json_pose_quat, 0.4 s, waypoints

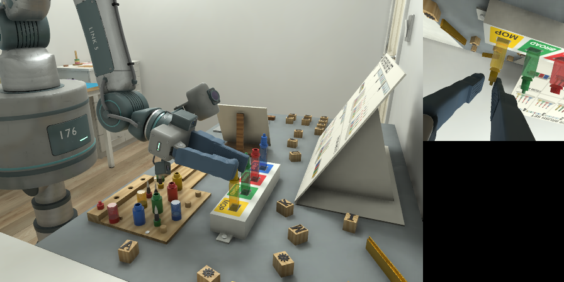R 750 -159 121, 96 0 -29, 0 100 2, 19. Base. Camera 915 -613 336, -40 85 -34, 91 42 -2
{"arm": {"position": [0.750, -0.159, 0.121], "rotation": [0.597, 0.006, 0.803, 0.005], "gripper": 0.019}, "base": [0.000, 0.000, 0.000]}

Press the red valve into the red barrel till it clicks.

{"arm": {"position": [0.607, -0.197, 0.126], "rotation": [0.598, 0.005, 0.801, 0.003]}}
